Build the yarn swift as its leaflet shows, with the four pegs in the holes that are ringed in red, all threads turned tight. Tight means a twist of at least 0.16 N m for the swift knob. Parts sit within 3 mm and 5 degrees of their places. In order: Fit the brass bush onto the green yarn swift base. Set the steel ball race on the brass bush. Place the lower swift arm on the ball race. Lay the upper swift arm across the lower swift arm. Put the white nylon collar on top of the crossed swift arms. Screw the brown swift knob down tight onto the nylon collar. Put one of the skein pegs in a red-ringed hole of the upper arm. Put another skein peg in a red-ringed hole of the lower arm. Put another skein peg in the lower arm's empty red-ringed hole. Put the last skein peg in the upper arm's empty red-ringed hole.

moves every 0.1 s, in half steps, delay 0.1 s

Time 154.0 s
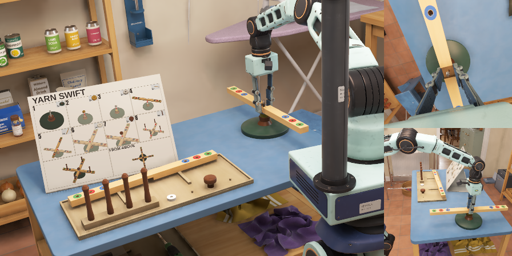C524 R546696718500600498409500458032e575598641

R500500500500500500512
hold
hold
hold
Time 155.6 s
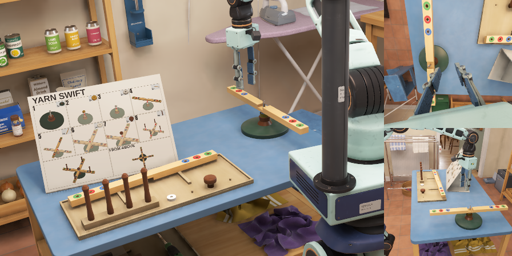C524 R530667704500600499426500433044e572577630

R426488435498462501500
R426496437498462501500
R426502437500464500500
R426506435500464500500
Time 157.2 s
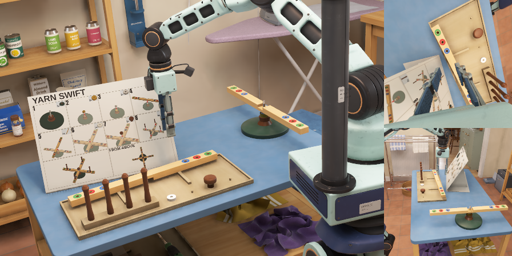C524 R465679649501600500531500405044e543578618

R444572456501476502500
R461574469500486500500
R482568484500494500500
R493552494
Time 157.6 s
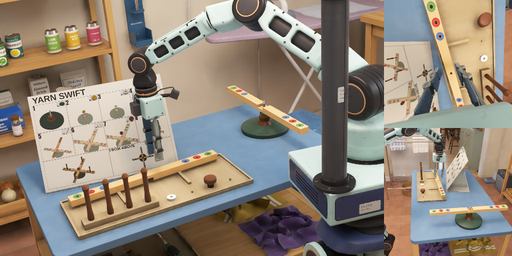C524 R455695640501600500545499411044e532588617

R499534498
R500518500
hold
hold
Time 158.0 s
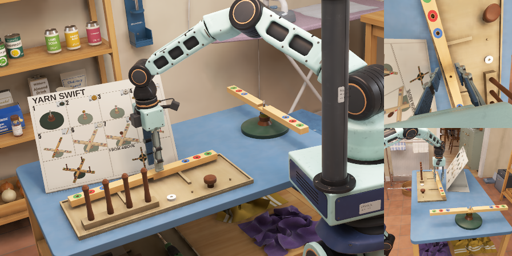C524 R454701640501600500546500411044e530593617

hold
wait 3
R502506499
R502514499e506508508
R502520499
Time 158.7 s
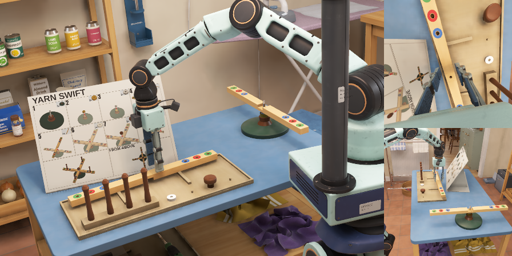C524 R455702640501600500546500411044e530593618

R500522500
R498522501
R500520500
R500514500
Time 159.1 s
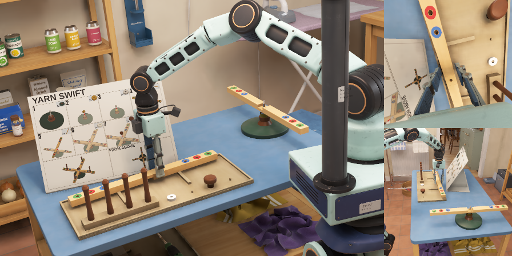C524 R455707640501600500546500411044e530596619

R500504500
hold
R500498500501500502460
R500500500501500502460
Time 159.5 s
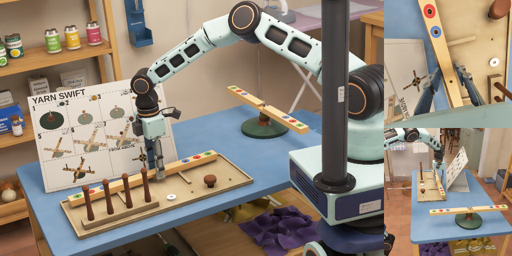C524 R455708640500600500546500411044e529597619

R500500500500500500460
R500500500500500500465
hold
hold
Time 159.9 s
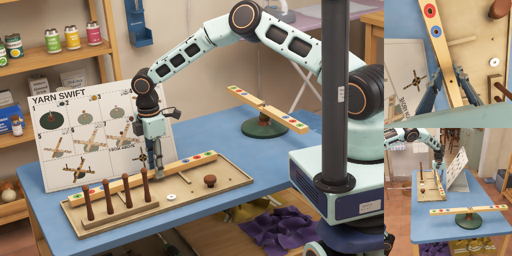C524 R455708640500600500546500411032e530596619

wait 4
R500502500
hold
hold
R500482500
R503462501
R514438511
R528428522
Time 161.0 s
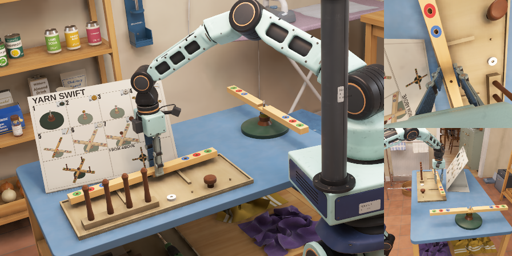C524 R455704640500600501546500411031e530594619

R548428537
R564438547497500499500
R573448556
R577456561
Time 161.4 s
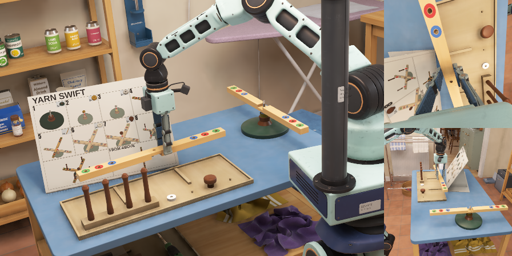C524 R464690647500600500546500411031e540583620

R577462561500502500500
R577464561
R579466565499502498500
R579470565499502498500e553488515
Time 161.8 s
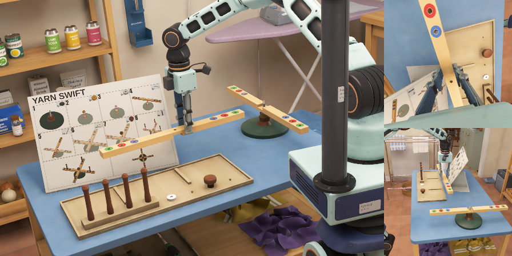C524 R481681660499600500545500411031e554576623

R578472563e555490514
R578474563
R579474565500502500500
R580476567
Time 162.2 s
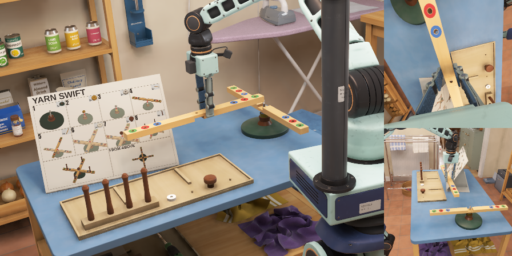C524 R496675672500600500545500410031e566574626

R581478568502502499500
R579482565
R580484567
R581486568500502500500
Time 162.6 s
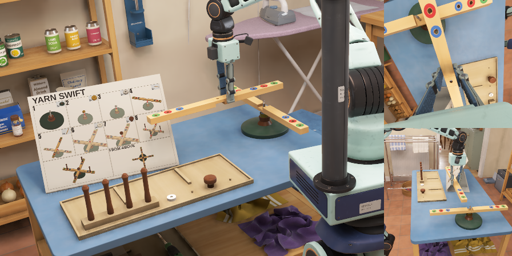C524 R516670689500600500544500410031e575574628

R581488568
R578490567500502500500
R578496567
R579504569502502499500
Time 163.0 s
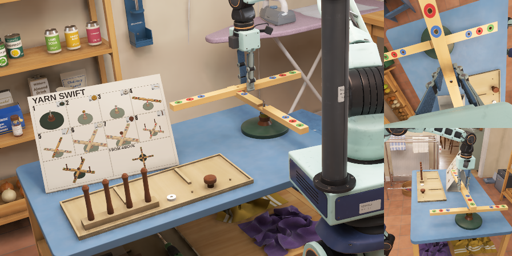C524 R533668703499600499543500410031e581578632

R578516567
R571526562502502499500
R551542547
R528552527
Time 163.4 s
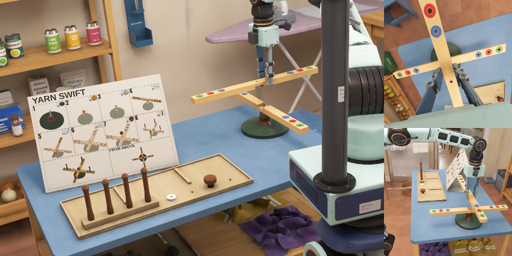C524 R550671718499600500542500409031e585589638

R510546511
R502532504
R500514500500500500500e504512505
R499504498
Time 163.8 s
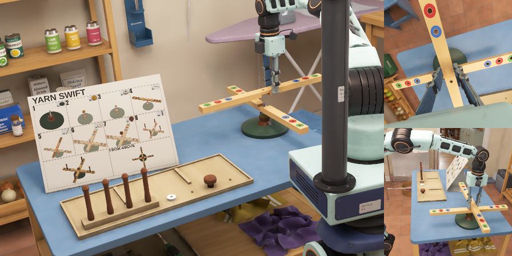C524 R554681721500600500542500409031e585595640

hold
hold
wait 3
R500506500
R499516498
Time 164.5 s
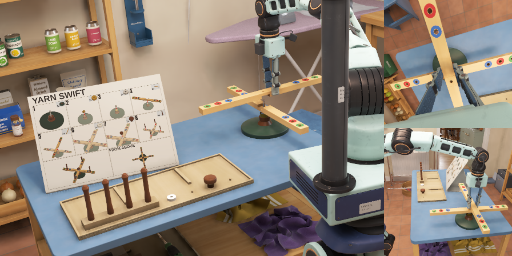C524 R554681721500600500542500409031e586596641

R499522498
R500522500
R501522502
R500522500
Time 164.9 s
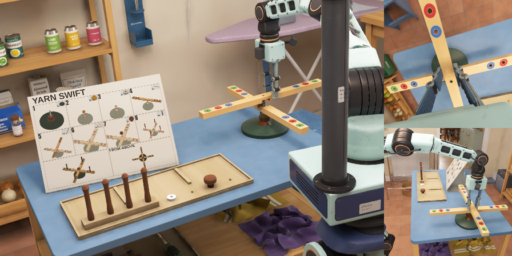C524 R554686721500600500542500409031e586597641

R500520500
R500520500
R498516501
R498514501
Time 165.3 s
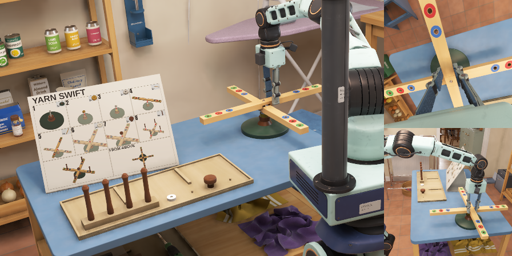C524 R554690721500600500542500409032e586600642

R498516501
hold
hold
hold
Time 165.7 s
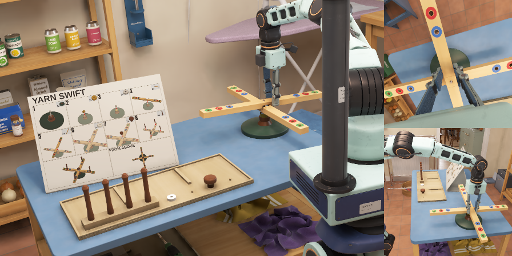C524 R554691721499600500542500409032e586600642

R500492500
R500474500
R500454500
R500448500501500497500
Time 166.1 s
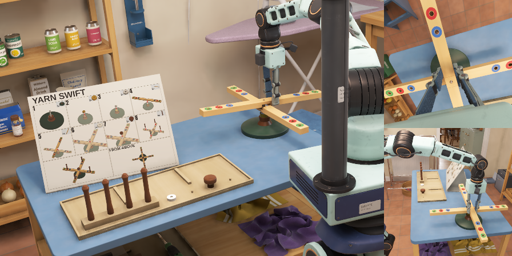C524 R554689721500600500542500409031e585599642

R500462500502500495500
R497474499505500491500
R499486498
hold
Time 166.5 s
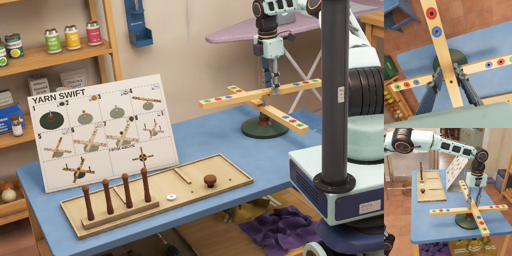C524 R553681721504600502542500409031e584594640

hold
R500500500
hold
hold
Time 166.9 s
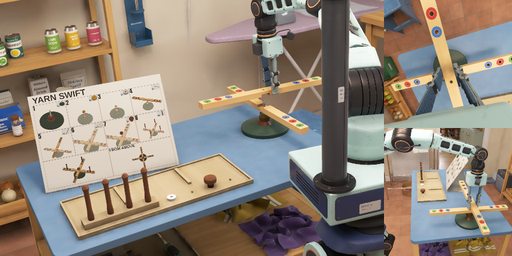C524 R554681721505600502542500409031e583594640

hold
R499510498502500495500
R497522499502500490500
R497526499501500493500
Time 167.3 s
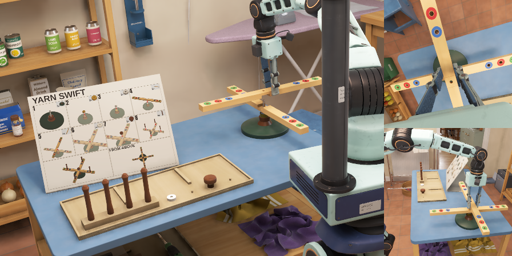C524 R553682721508600503542500409031e583594640

R497524499501500497500
R502522499
R500520500
R500520500
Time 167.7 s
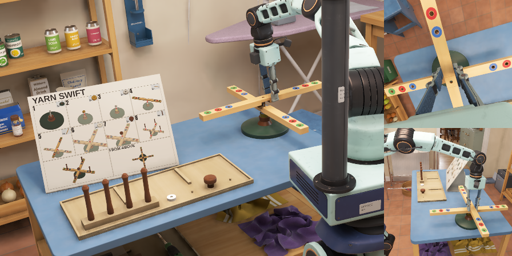C524 R553687721510599504542499409031e581596640

R499522498
R498518501
R498514501
hold
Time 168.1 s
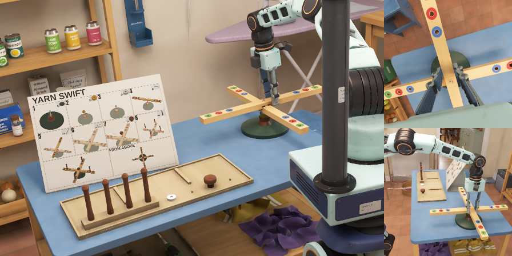C524 R553691721510599504542499409032e581598641

R498514501
hold
hold
R498492501
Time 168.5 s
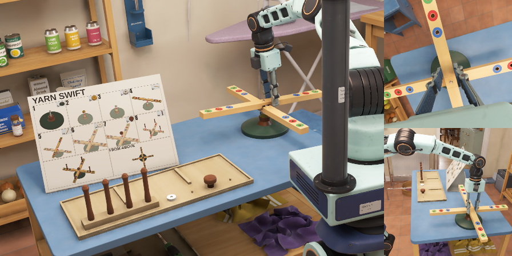C524 R553691721509599504542499409032e581598641

R498474501
R498456501
R499450498502500499500
R499460498504500494500
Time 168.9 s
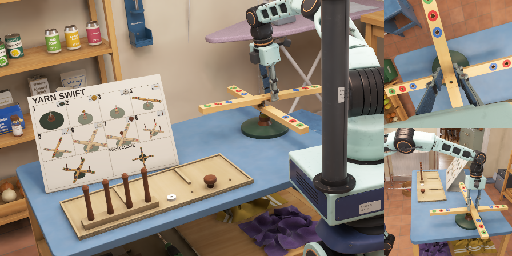C524 R553687721510599504542499409031e581596640

R499472498505500491500
R499486498
R503496501502500499500
hold
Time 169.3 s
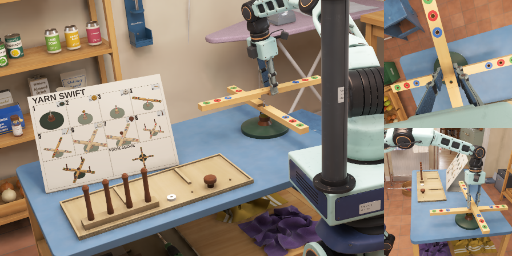C524 R553681721515599507542500409031e579591639

R500498500
hold
hold
hold
R500512500500500496500
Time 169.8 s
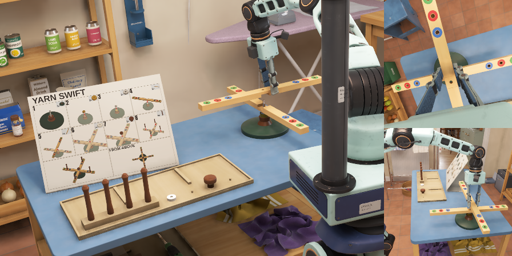C524 R553681721514599507542500409031e579591638

R499522498501500493500e494514507
R497526499e498512505
R500524500
R500522500
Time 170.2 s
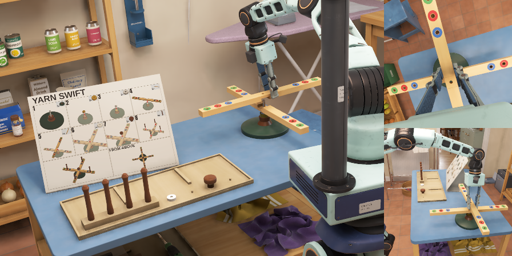C524 R553684721518598507542499409031e578593639

R500520500
R499520498
R499522498
R498518501500500500500
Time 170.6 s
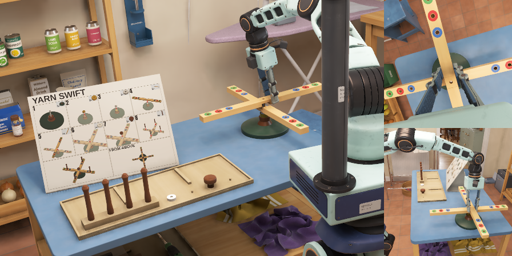C524 R553689721518598507542499409031e578595640

R498514501
R498514501
hold
hold
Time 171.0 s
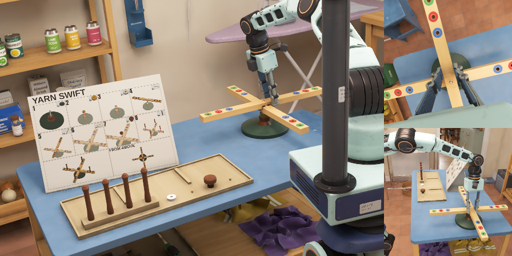C524 R553691721517598508542500409032e578596641

hold
R500502500502500495500
R502494499503500492500
R502494499
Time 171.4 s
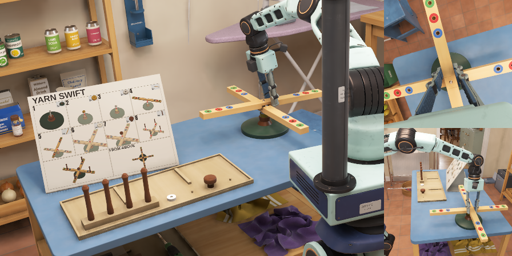C524 R553692721518598508542500409032e577596640

hold
hold
hold
hold
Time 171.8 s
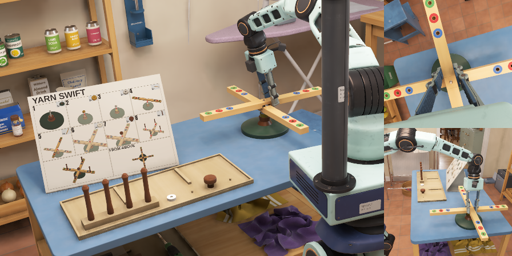C524 R553691721521597509542499409031e576596640

R500496500502500495500
R500496500503500492500
R497498499504500494500
R499502498
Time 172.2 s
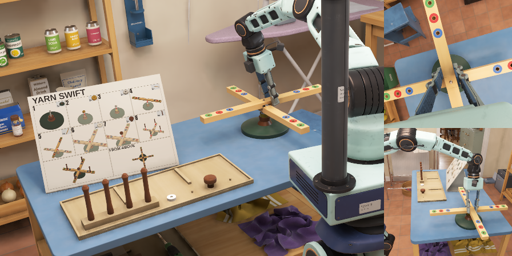C524 R553691721524596510542499409031e575595640

R500504500
R500504500498500501500
R500504500
hold
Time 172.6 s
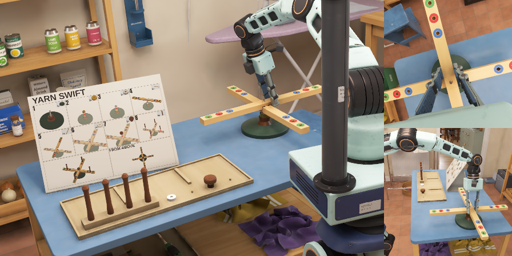C524 R553692721525596510542499409031e574596640

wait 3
R498500501
R498502501
R500506500
hold
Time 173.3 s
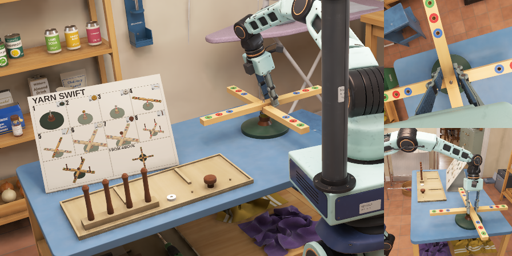C524 R553692721525596510542499409031e574596640

hold
hold
hold
R501500502
R503496501
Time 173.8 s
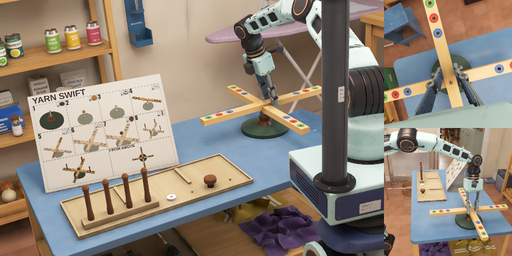C524 R553692721525596510542499409031e574596640

R502496499
R501498497
R499500498
R496502500
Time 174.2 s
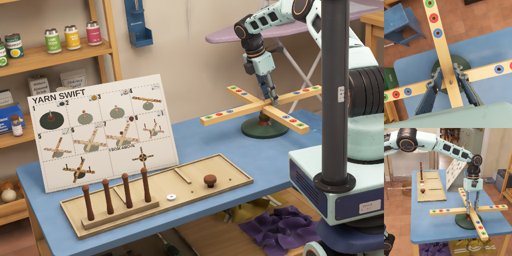C524 R553692721525596510542499409031e574596640

R497502504
R498500505
R502500504
R505500502
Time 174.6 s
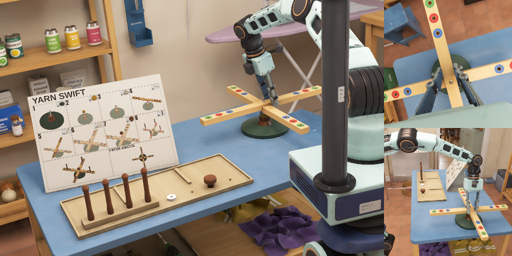C524 R553692721525596510542498409031e574597640

R504500500
R501500497
R499500498
R496500500
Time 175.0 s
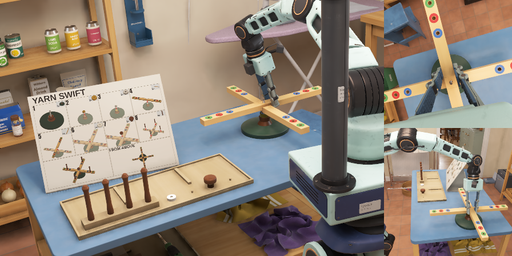C524 R553693721525596510541499409031e574596640

R497500504
hold
R501500502
R500500500
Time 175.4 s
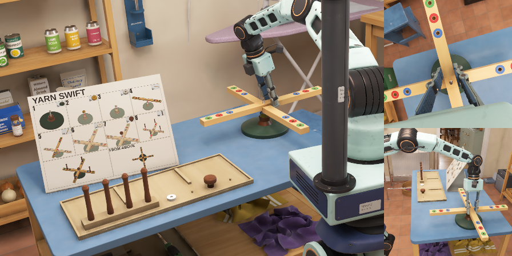C524 R553693721525596510542498409031e574597640

hold
R500498500
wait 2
R500506500
R500512500
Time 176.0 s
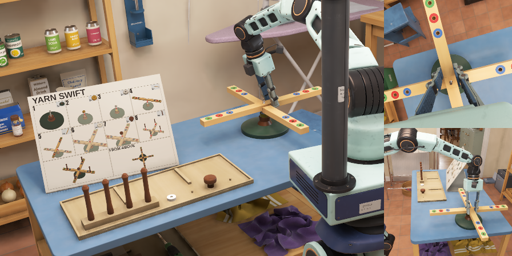C524 R553693721525596510542499409031e574597640

R500510500
R500502500500500500513
hold
hold
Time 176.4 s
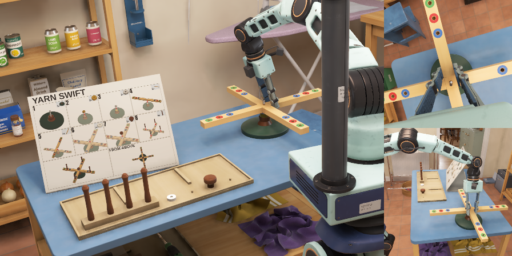C524 R553695721525596510542499409031e574598640

hold
R500498500
R500482500
R499460498
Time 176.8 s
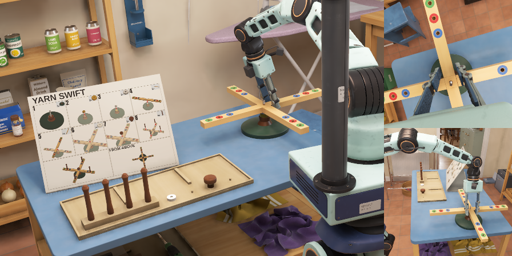C524 R553695721525596510541499409045e574597640

R493442490
R485434476500502500500
R465442454499506503500
R449454433499512503495e496446473
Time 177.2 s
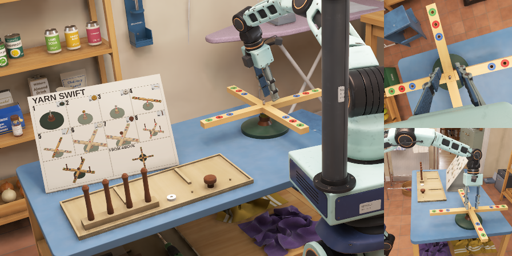C524 R551684719525596510541499409045e574590637

R439470421497516504500
R436478415496520506500
R434486411496522506500
R433492412496522506500
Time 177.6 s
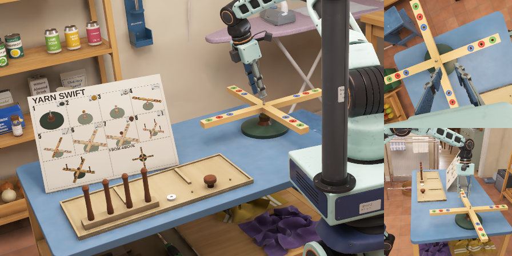C524 R541676705523597508533500405040e573578631

R433498414496522506500
R435500413497524508500
R435500413499524507500
R435502413499522507500
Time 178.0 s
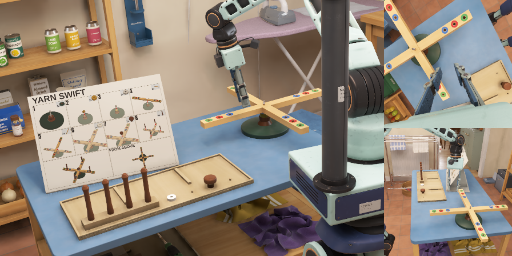C524 R525675684519598503514500401040e568571625

R436504415497522508500
R435506413497522508500
R436508415499522507500
R433510414499522507500e476488478
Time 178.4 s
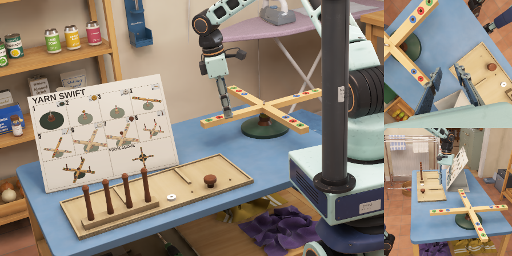C524 R511675665514599500497500400040e563566619

R434510416499522507500e475492481
R436512415501522506500e472492478
R436514415501522506500
R435514413501522506500
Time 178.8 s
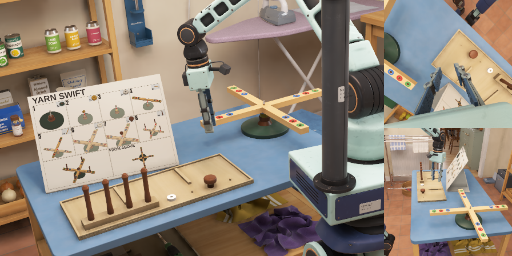C524 R498677649510599498482500402040e557563613

R436518415502522508500
R439522416502522508500
R439524416501522506500
R437530417501522506500
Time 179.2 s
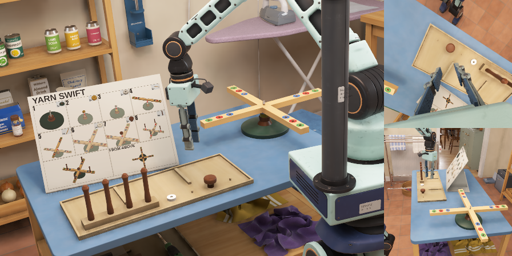C524 R482682628504600499464501407040e549562607

R439540421501518506500
R446550428503512505500
R464558451502508504500
R478560471
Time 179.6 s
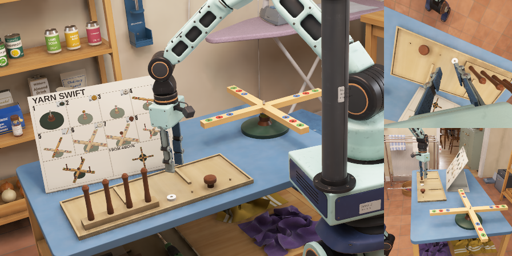C524 R470690611501600500452500412040e537566601

R491550491
R498534496
R500516500
R500506500
